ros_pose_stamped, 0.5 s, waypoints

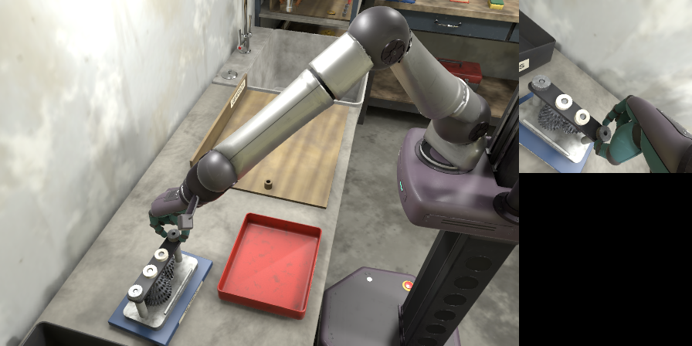R 643 296 991, 0 -1 -100, 100 -6 0, 16, tips 15 25 124, 15 68 125, 6 45 62, -10 43 56, -22 42 51. Base. Camera 357 810 1697, 13 -72 -68, -98 -20 1
pose: {position: {x: 0.6428, y: 0.2961, z: 0.9908}, orientation: {x: 0.730, y: 0.684, z: -0.005, w: 0.002}}
gripper: {position: 0.0164}
thumb: {thumb_x: 0.0155, thumb_y: 0.0252, thumb_z: 0.1241}
index: {index_x: 0.0152, index_y: 0.0685, index_z: 0.1253}
middle: {middle_x: 0.0063, middle_y: 0.0448, middle_z: 0.0623}
ring: {ring_x: -0.0098, ring_y: 0.0430, ring_z: 0.0560}
little: {little_x: -0.0219, little_y: 0.0417, little_z: 0.0507}
base: {forward: 0.0000, left: 0.0000, turn_left: 0.000}

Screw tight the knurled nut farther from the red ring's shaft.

pose: {position: {x: 0.6428, y: 0.2961, z: 0.9888}, orientation: {x: 0.373, y: 0.928, z: -0.004, w: 0.000}}
gripper: {position: 0.0173}
thumb: {thumb_x: 0.0156, thumb_y: 0.0251, thumb_z: 0.1241}
index: {index_x: 0.0152, index_y: 0.0695, index_z: 0.1253}
middle: {middle_x: 0.0063, middle_y: 0.0446, middle_z: 0.0709}
ring: {ring_x: -0.0097, ring_y: 0.0407, ring_z: 0.0628}
little: {little_x: -0.0216, little_y: 0.0401, little_z: 0.0569}
base: {forward: -0.0005, left: -0.0001, turn_left: 0.000}
